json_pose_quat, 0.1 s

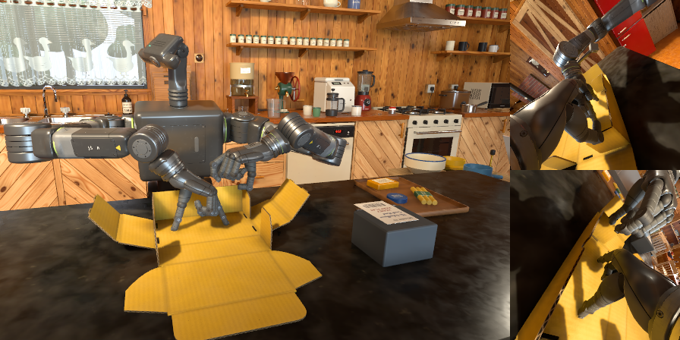R 516 -5 12, 15 -1 -99, 4 100 0, 74, tips 15 -13 123, 16 107 123, 6 43 75, -10 40 66, -21 39 59. L 468 72 80, 2 -40 -92, -3 92 -40, 28, tips 12 -17 107, 16 -78 108, 6 -43 75, -10 -41 66, -21 -39 59. Base. Camera 1272 -115 353, -92 29 -27, 30 95 1
{"right": {"position": [0.516, -0.005, 0.012], "rotation": [0.077, 0.019, 0.997, -0.001], "gripper": 0.074, "thumb": [0.015, -0.013, 0.123], "index": [0.016, 0.107, 0.123], "middle": [0.006, 0.043, 0.075], "ring": [-0.010, 0.040, 0.066], "little": [-0.021, 0.039, 0.059]}, "left": {"position": [0.468, 0.072, 0.080], "rotation": [0.004, -0.018, 0.979, -0.204], "gripper": 0.028, "thumb": [0.012, -0.017, 0.107], "index": [0.016, -0.078, 0.108], "middle": [0.006, -0.043, 0.075], "ring": [-0.010, -0.041, 0.066], "little": [-0.021, -0.039, 0.059]}, "base": [0.000, 0.000, 0.000]}

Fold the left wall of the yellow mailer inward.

{"right": {"position": [0.515, -0.007, -0.005], "rotation": [0.068, 0.017, 0.997, -0.009], "gripper": 0.059, "thumb": [0.022, -0.004, 0.126], "index": [0.019, 0.102, 0.125], "ring": [-0.011, 0.040, 0.066]}, "left": {"position": [0.492, 0.072, 0.081], "rotation": [0.009, -0.016, 0.978, -0.207], "gripper": 0.029, "thumb": [0.011, -0.016, 0.107], "middle": [0.006, -0.043, 0.074]}}
